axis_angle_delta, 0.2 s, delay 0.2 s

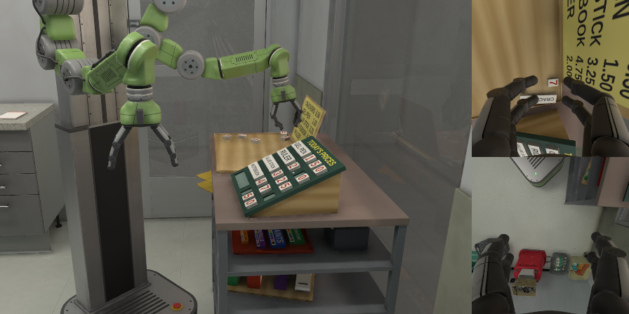R 494 -229 210, 0 0 -100, 61 80 0, 126, tips 18 -74 147, 18 74 147, -18 74 147, -18 -74 147. L 371 509 145, 15 15 -98, 73 65 21, 40, tips 18 28 147, 18 -28 147, -18 -28 147, -18 28 146. Base. Camera 1356 -819 565, -65 69 -32, 73 69 1

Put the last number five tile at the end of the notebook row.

right position: 0.0 0.0 0.0; ring: 0.0 0.0 0.0
left position: -7.3 8.0 -2.3; rotation: -0.03 -0.03 1.00 19.8; gripper: 4.1; thumb: 0.0 0.0 0.0; index: 0.0 0.0 0.0; middle: 0.0 0.0 0.0; ring: 0.0 0.0 0.0
base: 0.0 0.0 0.0
